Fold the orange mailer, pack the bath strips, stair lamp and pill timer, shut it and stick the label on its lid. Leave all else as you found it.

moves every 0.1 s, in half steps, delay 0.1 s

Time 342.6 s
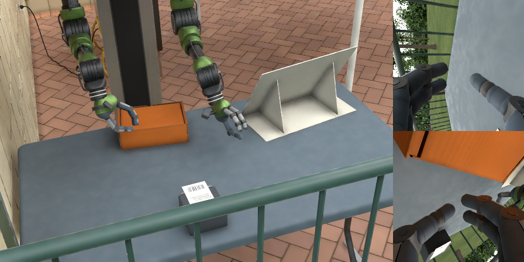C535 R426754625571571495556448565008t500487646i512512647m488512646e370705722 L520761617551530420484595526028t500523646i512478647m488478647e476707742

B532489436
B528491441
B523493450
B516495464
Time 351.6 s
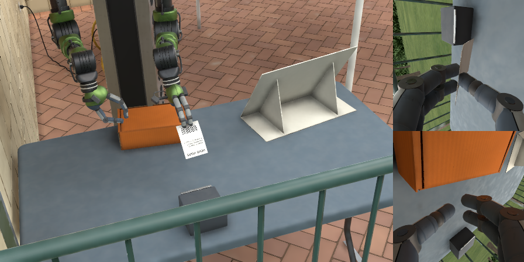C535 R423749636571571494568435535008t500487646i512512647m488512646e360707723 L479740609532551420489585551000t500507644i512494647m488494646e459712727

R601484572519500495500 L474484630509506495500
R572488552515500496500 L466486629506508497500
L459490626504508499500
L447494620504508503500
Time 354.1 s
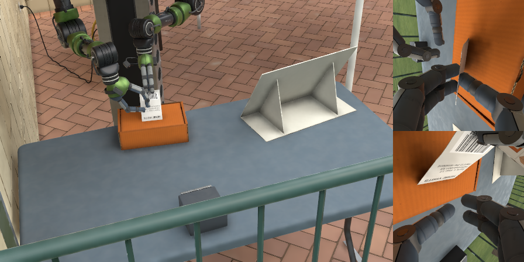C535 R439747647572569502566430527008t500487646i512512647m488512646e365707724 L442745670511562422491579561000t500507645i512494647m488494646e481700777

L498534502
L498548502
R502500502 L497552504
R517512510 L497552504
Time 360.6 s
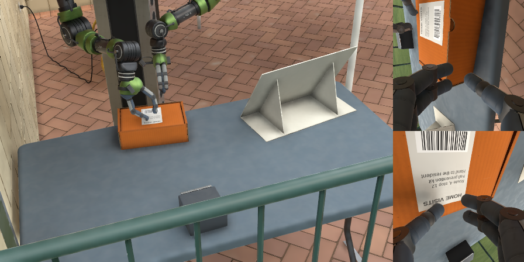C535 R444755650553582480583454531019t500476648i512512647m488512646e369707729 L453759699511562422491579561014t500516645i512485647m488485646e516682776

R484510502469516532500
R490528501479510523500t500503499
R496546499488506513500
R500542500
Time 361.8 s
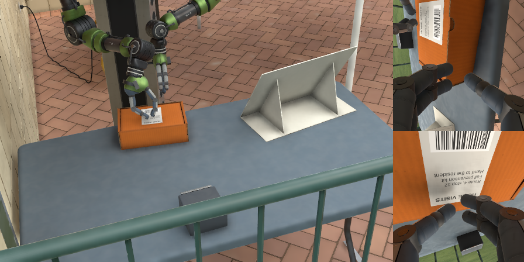C535 R444757650535586462592475530007t500487645i512511646m488511646e372707731 L453759699511562422491579561014t500516645i512485647m488485646e516682776

R524542503
R508540499
R502524500
hold
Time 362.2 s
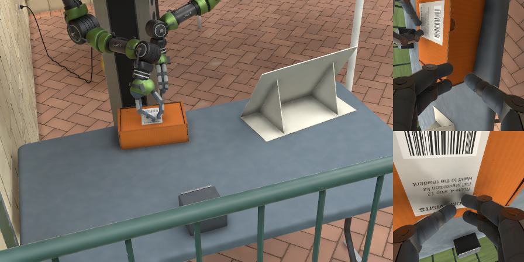C535 R448761650535585462592475530006t500489644i512512646m488512646e376705730 L453758699511562422491579561014t500516645i512485647m488485646e516682776

R499510504
R497488504t500496502
R496466512
R490464541t500496502
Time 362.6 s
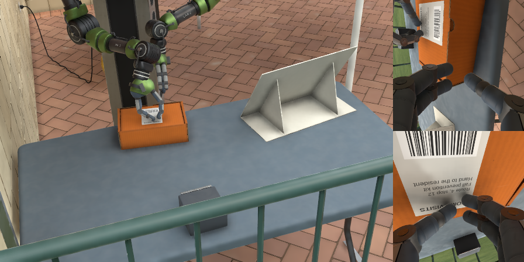C535 R448760651535586462592475530008t500488645i512512646m488512646e376705730 L453759699511562422491579561014t500516645i512485647m488485646e516682776

R487480569t500499500
R489516563t500501499
R495542536
R500540512t500501500
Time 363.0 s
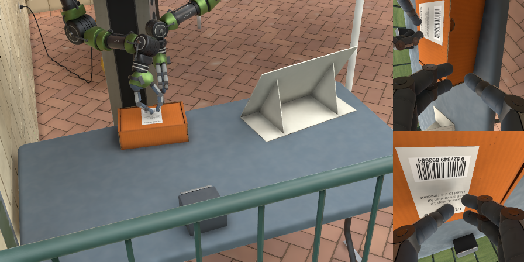C535 R447758659535586462592475530009t500486645i512512646m488512646e372708734 L453758699511562422491579561014t500516645i512485647m488485646e516682776

R500524502
R500514502
R500508502t500497501
R499486504t500496502
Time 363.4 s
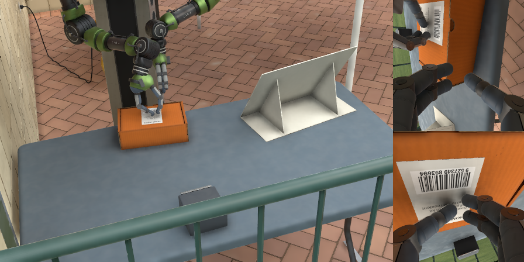C535 R446761660535585462592475530006t500490644i512513646m488512646e372708735 L453758699511562422491579561014t500516645i512485647m488485646e516682776

R494464503
R474462500t500496502
R454478496t500499500
R456516496t500501499
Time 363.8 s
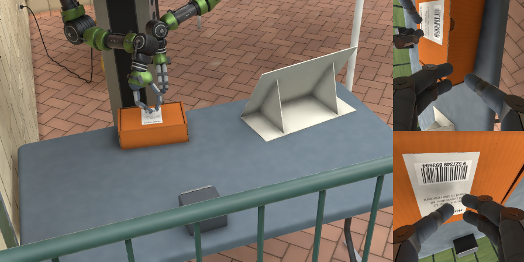C535 R445757660535586462592475530010t500485646i512512646m488512646e371708735 L453759699511562422491579561014t500516645i512485647m488485646e516682776

R475542494
R492540497t500501500
hold
R500514502
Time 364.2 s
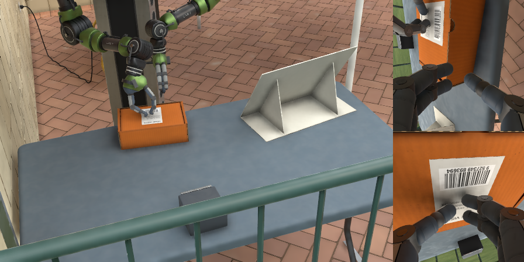C535 R440761659536585462592475530007t500489644i512512646m488512646e367709737 L453758699511562422491579561014t500516645i512485647m488485646e516682776

R500508502
R499486504t500497502
R497464510t500496502
R493462539t500496502
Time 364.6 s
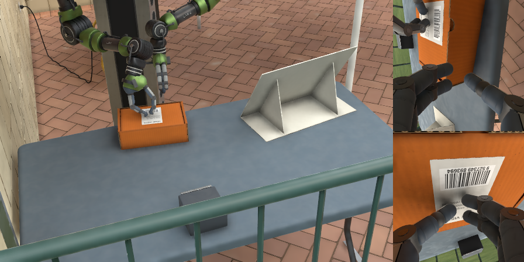C535 R440760659535586462592475530008t500488645i512512646m488512646e367709737 L453759699511562422491579561014t500516645i512485647m488485646e516682776

R489480569t500499500
R491516563t500501499
R495542536
R498540512
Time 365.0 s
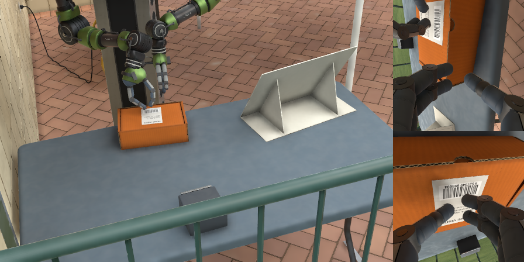C535 R439758668535586462592475530009t500486646i512512646m488512646e364711741 L453758699511562422491579561014t500516645i512485647m488485646e516682776

R500524502
Rt500499501
R500506502t500498502
R499484504t500497502
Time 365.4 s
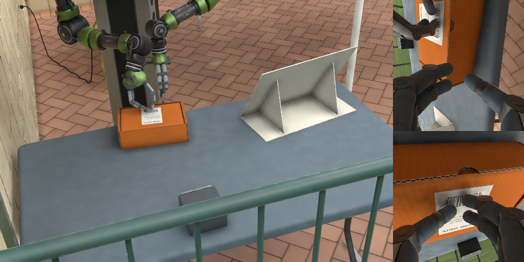C535 R439761668535585462592475530006t500489644i512513646m488512646e363711742 L453759699511562422491579561014t500516645i512485647m488485646e516682776

R497462504
R497460504
R498472502
Rt500501500
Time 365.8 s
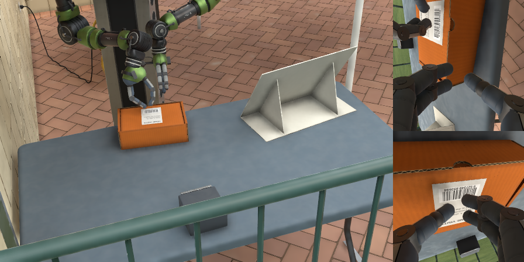C535 R439757669535586462592475530009t500486646i512512646m488512646e363711742 L453759699511562422491579561014t500516645i512485647m488485646e516682776

hold
hold
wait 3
L497498504
L497498506
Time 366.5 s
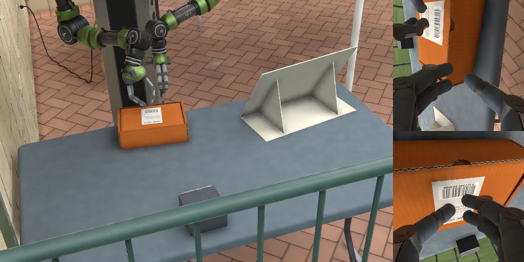C535 R439756669535586462592475530008t500487646i512512646m488512646e363711742 L453759699511562422491579561014t500516645i512485647m488485646e516682776

hold
hold
hold
hold
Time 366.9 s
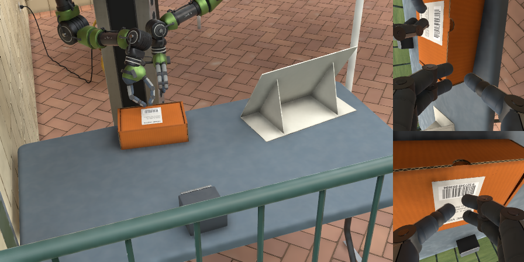C535 R439756669535586462592475530008t500487646i512512646m488512646e363711742 L453758699511562422491579561014t500516645i512485647m488485646e518682773

R522500505
R541506508
R544526506
R526546502
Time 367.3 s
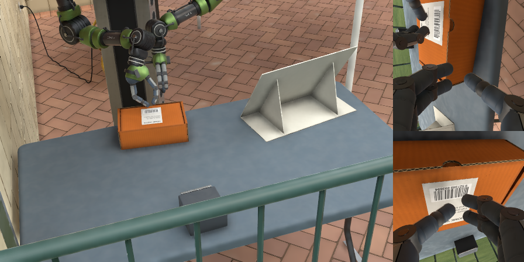C535 R443757670535586462592475530008t500487646i512512646m488512646e365710741 L453758699511562422491579561014t500516645i512485647m488485646e518682773

R510542499
hold
Rt500498500
R500506502t500497501
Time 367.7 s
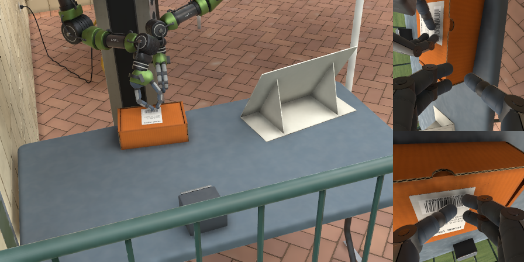C535 R445761669535585462592475530006t500490644i512512646m488512646e368710740 L453758699511562422491579561014t500516645i512485647m488485646e518682773

R497484504t500496501
R497462506t500495502
R495458503
Rt500500501
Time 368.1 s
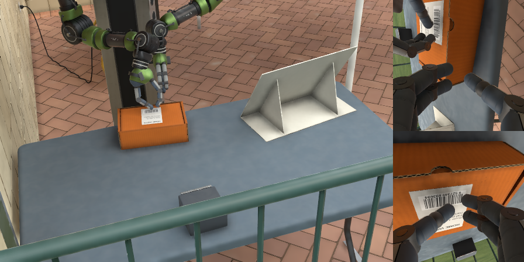C535 R445758670535586462592475530010t500486645i512512646m488512646e367710740 L453758699511562422491579561014t500516645i512485647m488485646e518682773

Rt500501500
R498496502
hold
hold
R457490504498504502500t500492500i500508500m500508500 Lt500509500i500492500m500491500
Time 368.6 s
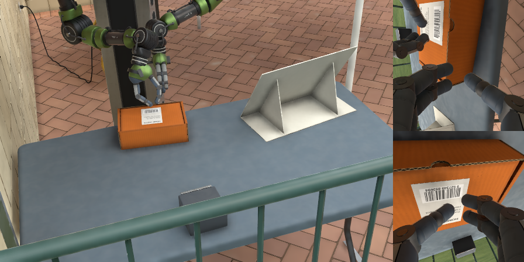C535 R445756670536586462592475530009t500486646i512512646m488512646e367710740 L453758699511562422491579561014t500516645i512485647m488485646e518682773

R414482508495508503500t500483500i500517500m500517500 L498498498501504496500t500517500i500483500m500483500
R387480511493512505500t500477500i500524500m500524500 L498490482500520482500t500524500i500476500m500476500
R386478511491512505500t500477499i500524500m500524500 L497480463503542466500t500520500i500479500m500479500
R387478511491512505500 L499472447504560452500
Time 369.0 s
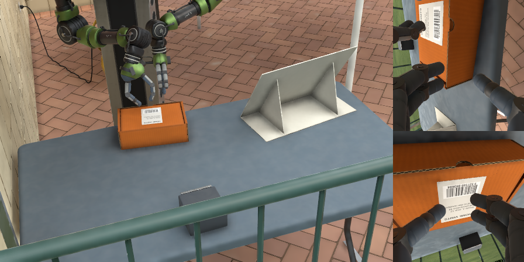C535 R435754670533585460593477527039t500471646i512527647m488527647e360711744 L453758698510562422495579561044t500532646i512470647m488470647e516682775

R382476510491514505500t500492500 L502466438506572442500
R375476511493514505500 L504464430507578436500
R371476511493514505500t500499500 L504464426507580432500
R371476511493514507500 L504464426507582432500
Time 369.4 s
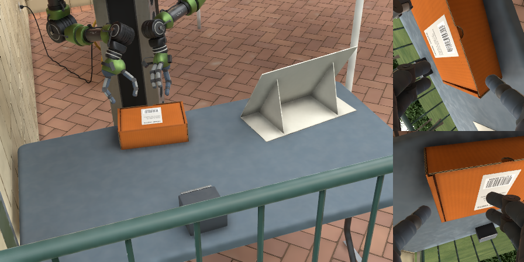C535 R415750672527584453596480521070t500456646i512543646m488542646e347712752 L453753688499562422541572556069t500543645i512457647m488457647e497687789

R371476511491514507500 L504464426507582432500
R394480510493512505500 L504468440506568442500
R432488507495508503500 L505480464503542462500
hold
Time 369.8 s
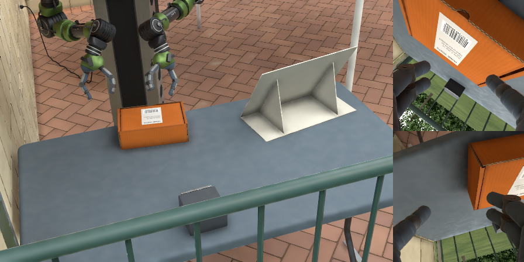C535 R393746674521583448598484514070t500456645i512543646m488543646e336711762 L453747676488568427584546528069t500544645i512457647m488457647e483694788

hold
hold
hold
hold
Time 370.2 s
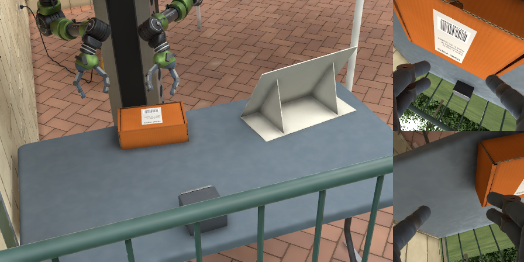C535 R390745674520583447598485513070t500456645i512543646m488543646e334710764 L454746674487569429590539521069t500544645i512457647m488457647e482695788

hold
hold
R500500500
hold
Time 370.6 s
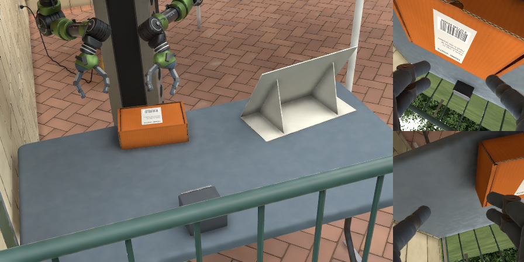C535 R390745674519583447598485513070t500456645i512543646m488543646e334710764 L453746674487569429590539521069t500544645i512457647m488457647e482695788

hold
hold
hold
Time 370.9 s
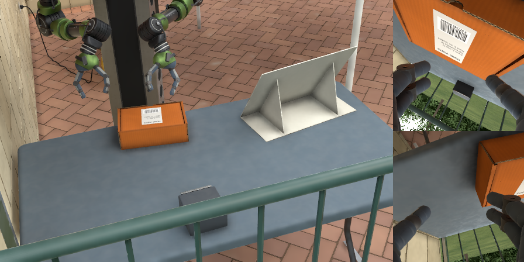C535 R390745674519583447598485513070t500456645i512543646m488543646e334710764 L454746674487569429590539521069t500544645i512457647m488457647e482695788

hold
R500500500
done
